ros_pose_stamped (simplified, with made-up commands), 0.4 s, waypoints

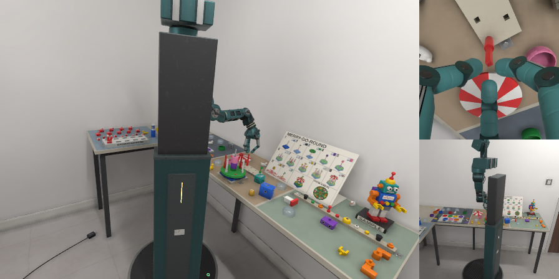R 220 -469 920, 0 0 -100, 59 81 0, 17, tips 0 -17 152, 14 8 153, -15 8 152. Base. Camera -943 82 1391, 92 -22 -32, -20 -98 9
pose: {position: {x: 0.2204, y: -0.4695, z: 0.9205}, orientation: {x: -0.311, y: -0.950, z: -0.002, w: 0.000}}
gripper: {position: 0.0167}
thumb: {thumb_x: 0.0000, thumb_y: -0.0169, thumb_z: 0.1521}
index: {index_x: 0.0140, index_y: 0.0081, index_z: 0.1526}
middle: {middle_x: -0.0146, middle_y: 0.0084, middle_z: 0.1523}
base: {forward: 0.0000, left: 0.0000, turn_left: 0.000}

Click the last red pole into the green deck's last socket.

pose: {position: {x: 0.2189, y: -0.4688, z: 0.8921}, orientation: {x: -0.307, y: -0.952, z: 0.000, w: 0.000}}
thumb: {thumb_x: 0.0000, thumb_y: -0.0170, thumb_z: 0.1521}
index: {index_x: 0.0140, index_y: 0.0082, index_z: 0.1526}
middle: {middle_x: -0.0147, middle_y: 0.0086, middle_z: 0.1522}
base: {forward: 0.0001, left: 0.0000, turn_left: 0.000}
